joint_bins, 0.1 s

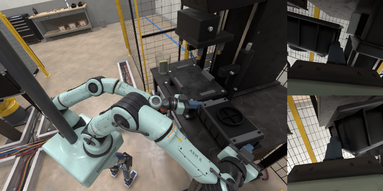R joints 80 19 -13 87 -88 -66 67, 175 -746 121, 86 -36 -36, 42 90 12, 0. L joints -60 77 16 54 40 -22 -61, 317 -550 120, 50 -84 -20, 85 52 -6, 0. Torso joints 332. Camera -156 -587 628, 57 45 -69, 50 -85 -14

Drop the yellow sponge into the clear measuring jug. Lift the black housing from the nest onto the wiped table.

130 134 131 129 132 129 120 0 132 135 132 127 116 124 134 0 128
